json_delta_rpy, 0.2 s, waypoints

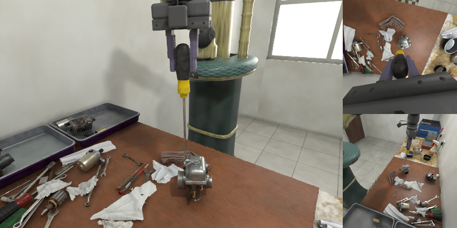R 560 244 352, -1 2 -100, -39 92 2, 33. Camera 926 498 437, -71 -57 -41, -61 79 -3

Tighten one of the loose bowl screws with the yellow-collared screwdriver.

{"arm": {"position": {"x": 3.2, "y": -0.7, "z": -3.7}, "rotation": {"roll": -0.2, "pitch": 0.6, "yaw": -20.2}, "grip": 0.21}}
